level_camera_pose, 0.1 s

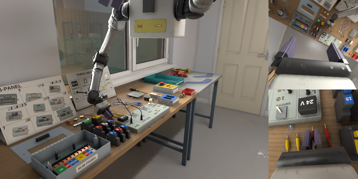R -155 502 1059, 68 59 -43, -54 0 -84, 10. L -92 -110 776, -42 89 15, 32 0 95, 94. Base. Camera 1336, 0 29 96, 100 0 0
R461626515568559457446500416010 L477472444458589515532500595094 B500500500

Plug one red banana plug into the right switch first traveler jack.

R462617519565567464451500413000
